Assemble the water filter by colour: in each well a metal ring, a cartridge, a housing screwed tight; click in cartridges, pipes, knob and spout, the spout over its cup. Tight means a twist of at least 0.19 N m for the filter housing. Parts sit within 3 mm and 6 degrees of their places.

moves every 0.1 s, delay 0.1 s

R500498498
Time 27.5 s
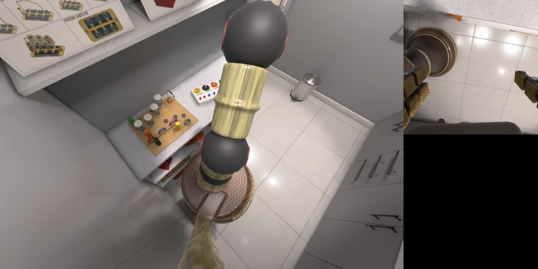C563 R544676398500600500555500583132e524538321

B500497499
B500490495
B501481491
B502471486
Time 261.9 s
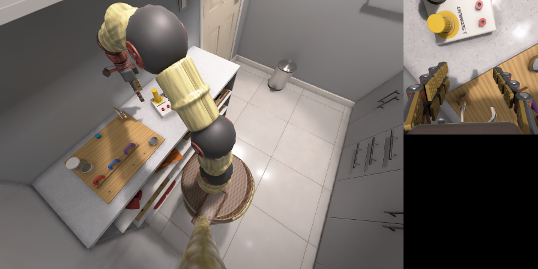C563 R413648391501600501549500413074e482540322

R473497463500480501500
R473496463499480501500
R474496463499480501500
R473496464499481500500
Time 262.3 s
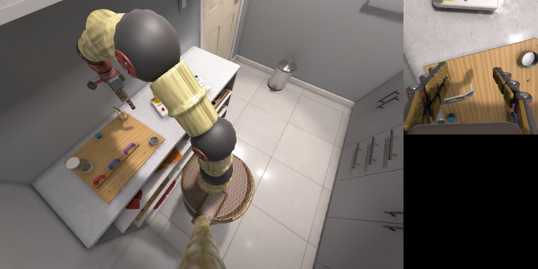C563 R401647375500600501572500431074e479539316

R473497464499481500500
R473498464499480500500
R474499464500480501500
R474499464500480501500
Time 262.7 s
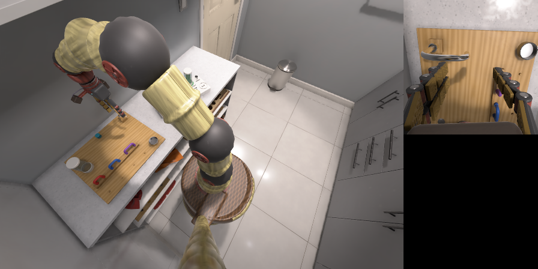C563 R390647360501600501589499454074e475539312

R474499464499480501500
R474500464499480500500
R473501464499480500500
R473501464499480501500
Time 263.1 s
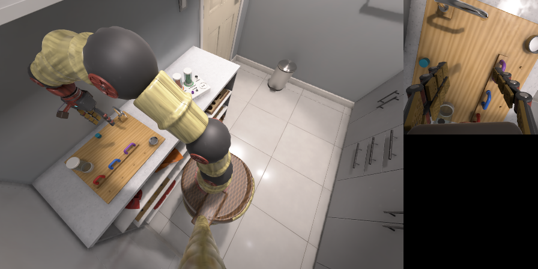C563 R378647345501600501598499481074e470540307

R474501464499480501500
R474500464500480501500
R474501464500480500500
R474501464499481500500
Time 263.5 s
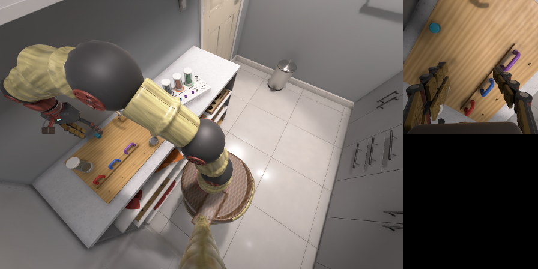C563 R367648330500600501599499511074e463543303

R474502464499481500500
R473501465499480501500
R474501465499480501500
R477501467499480501500
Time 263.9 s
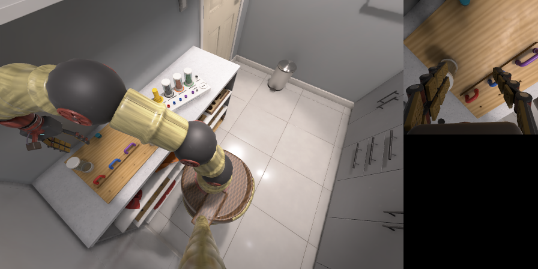C563 R356649315501600501592499538074e455547298

R482502473500482501500
R486503480500485501500
R489504485499490501500
R491505487499495500500
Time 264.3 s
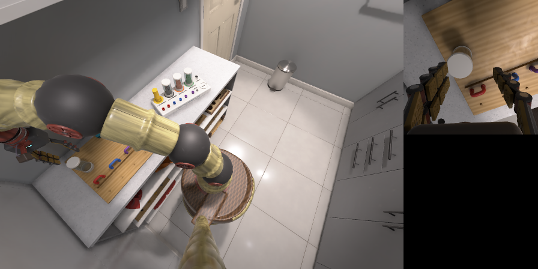C563 R348651304500600501580499559074e449551294

R494508491
R497510495
R500507498500500501500
hold
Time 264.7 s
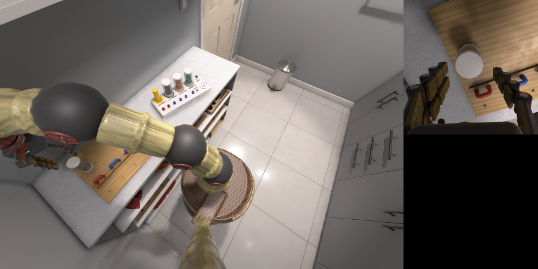C563 R345655301501600500579499561074e446554293

R502497500
hold
hold
hold
R502498501
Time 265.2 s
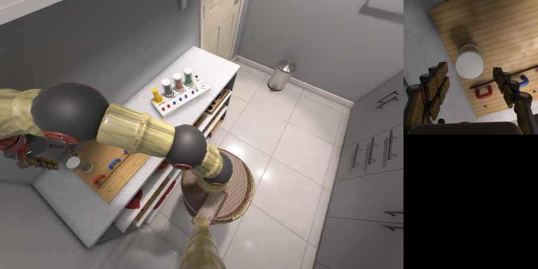C563 R345656301500600500579500561074e445554293

R503498502
hold
hold
hold
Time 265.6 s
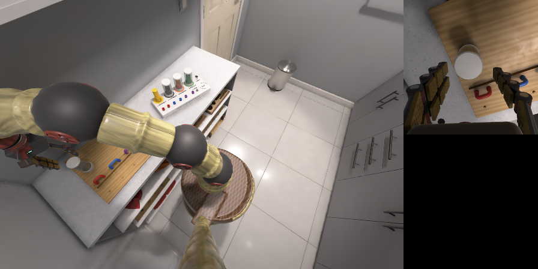C563 R345656301500600500579500561074e446554293

R500505500
R500512500
R500524500499500500500
R499531500
R501534500
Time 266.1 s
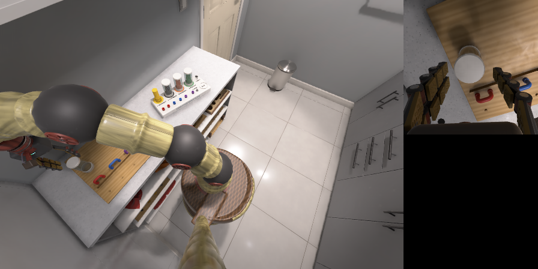C563 R345661301500600500579500561074e444556293

R501530500500500501474
R502522500
R502513500
R502505500
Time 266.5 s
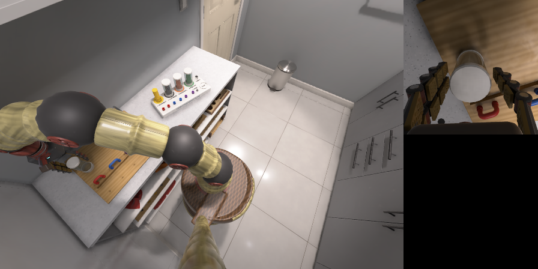C563 R345674301500600500579500561074e440560294

hold
hold
hold
hold
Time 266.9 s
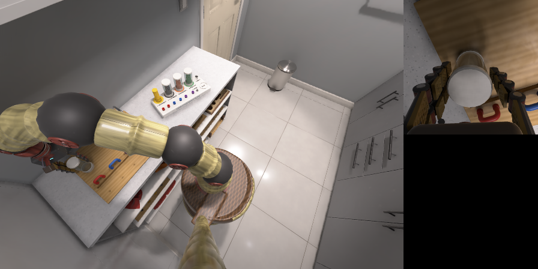C563 R345676301500600500579500561059e440561294

R501497500
R501491500
R501485501
R501481501500500500490
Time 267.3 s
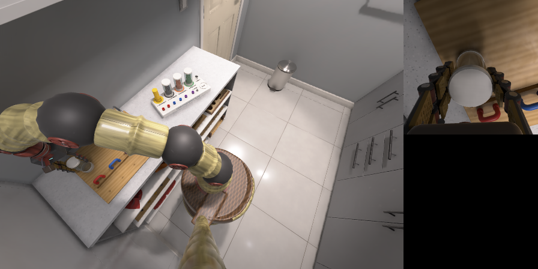C563 R345676301500600500579500561054e440560294

R502483500
R502489500
R502495500
hold
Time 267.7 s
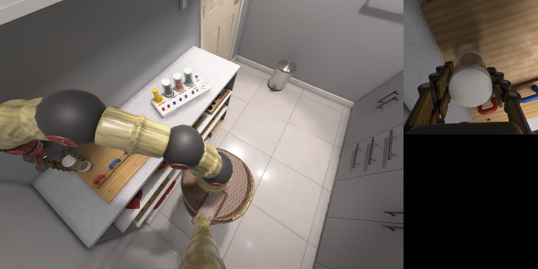C563 R344670301500600500579500561054e441558294

hold
hold
hold
R504493504
R507488508500499500500
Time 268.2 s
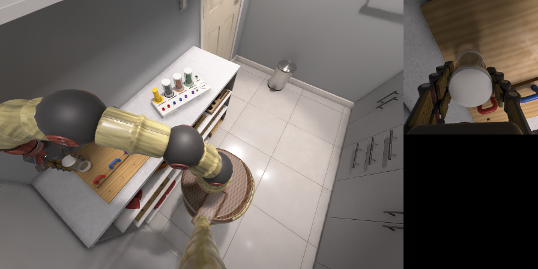C563 R345670301500600500579500561054e442558294

R510485512500497500500
R512486515500494500500
R517483523500489500500
R522479530500485500500
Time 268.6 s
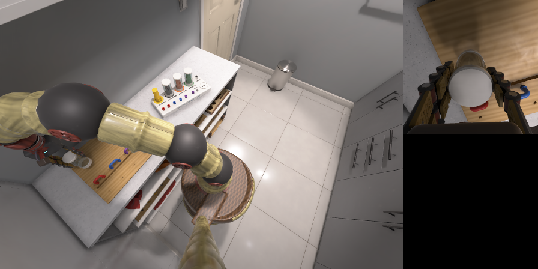C563 R348665305500600500576500565054e445555295

R528475537500483500500
R531473541500483500500
R531472542501483499500
R531472542501482499500
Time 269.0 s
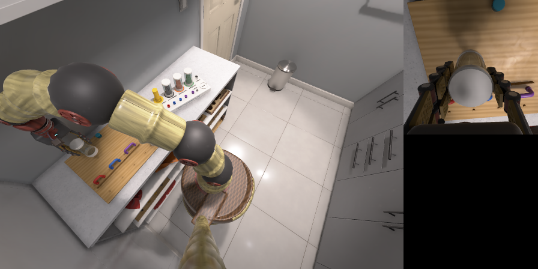C563 R358657320499600499559501581054e455548300

R531473542501482499500
R531473543500483500500
R531473543500483500500
R531474542501482499500
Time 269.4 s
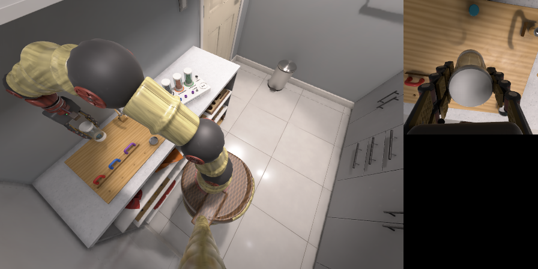C563 R370646337499600500537501593054e465542305

R529476539501482499500
R527480535501483499500
R523484530501486500500
R520488527501489500500
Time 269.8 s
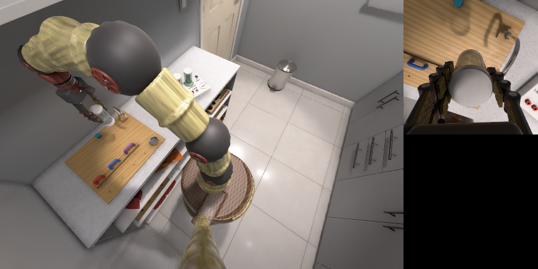C563 R381637353500600500512500599054e472539309

R523490531500489500500
R527492537500487499500
R530495541500486500500
R530499540501486500500
